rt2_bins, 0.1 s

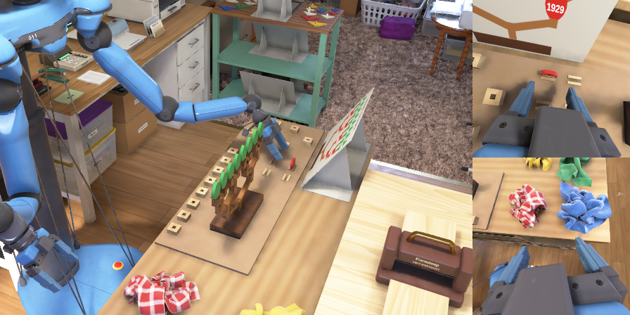R 389 -428 167, 61 16 -78, 26 -97 0, 94. L 697 464 81, 60 0 -80, 0 -100 0, 65. Base. Camera 1135 -1088 1204, -30 75 -59, 92 39 3

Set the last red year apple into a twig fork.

0 128 128 128 128 128 128 0 134 130 126 128 128 128 80 128 128 128
